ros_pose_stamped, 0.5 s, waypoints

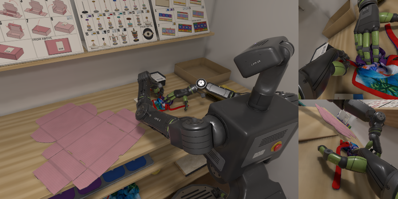R 545 -21 734, 9 38 -92, 20 90 39, 80, tips 112 26 67, 21 116 120, 4 125 121, -13 114 119, -29 102 103. L 644 53 762, 3 -6 -100, -43 90 -7, 9, tips 20 -62 114, 21 -87 125, 4 -84 124, -10 -38 58, -21 -38 55. Base. Camera -291 546 1466, 75 -34 -57, -40 -91 2
right_pose: {position: {x: 0.5448, y: -0.0209, z: 0.7336}, orientation: {x: 0.109, y: 0.974, z: 0.197, w: 0.025}}
right_gripper: {position: 0.0795}
right_thumb: {thumb_x: 0.1122, thumb_y: 0.0261, thumb_z: 0.0673}
right_index: {index_x: 0.0213, index_y: 0.1159, index_z: 0.1197}
right_middle: {middle_x: 0.0040, middle_y: 0.1254, middle_z: 0.1211}
right_ring: {ring_x: -0.0133, ring_y: 0.1144, ring_z: 0.1189}
right_little: {little_x: -0.0290, little_y: 0.1024, little_z: 0.1030}
left_pose: {position: {x: 0.6437, y: 0.0535, z: 0.7616}, orientation: {x: -0.222, y: 0.974, z: -0.033, w: 0.010}}
left_gripper: {position: 0.0085}
left_thumb: {thumb_x: 0.0197, thumb_y: -0.0617, thumb_z: 0.1137}
left_index: {index_x: 0.0211, index_y: -0.0868, index_z: 0.1254}
left_middle: {middle_x: 0.0041, middle_y: -0.0837, middle_z: 0.1239}
left_ring: {ring_x: -0.0101, ring_y: -0.0376, ring_z: 0.0584}
left_little: {little_x: -0.0212, little_y: -0.0375, little_z: 0.0548}
base: {forward: 0.0000, left: 0.0000, turn_left: 0.000}

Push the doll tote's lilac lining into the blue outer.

right_pose: {position: {x: 0.5441, y: -0.0208, z: 0.7305}, orientation: {x: 0.109, y: 0.975, z: 0.191, w: 0.024}}
right_gripper: {position: 0.0780}
right_thumb: {thumb_x: 0.1127, thumb_y: 0.0262, thumb_z: 0.0665}
right_index: {index_x: 0.0214, index_y: 0.1130, index_z: 0.1212}
right_middle: {middle_x: 0.0043, middle_y: 0.1248, middle_z: 0.1209}
right_ring: {ring_x: -0.0135, ring_y: 0.1136, ring_z: 0.1188}
right_little: {little_x: -0.0280, little_y: 0.1030, little_z: 0.1031}
left_pose: {position: {x: 0.6412, y: 0.0168, z: 0.7569}, orientation: {x: -0.201, y: 0.979, z: -0.028, w: 0.007}}
left_gripper: {position: 0.0101}
left_thumb: {thumb_x: 0.0198, thumb_y: -0.0618, thumb_z: 0.1136}
left_index: {index_x: 0.0214, index_y: -0.0865, index_z: 0.1253}
left_middle: {middle_x: 0.0042, middle_y: -0.0866, middle_z: 0.1249}
left_ring: {ring_x: -0.0103, ring_y: -0.0375, ring_z: 0.0585}
left_little: {little_x: -0.0201, little_y: -0.0368, little_z: 0.0555}
base: {forward: -0.0001, left: -0.0001, turn_left: 0.000}
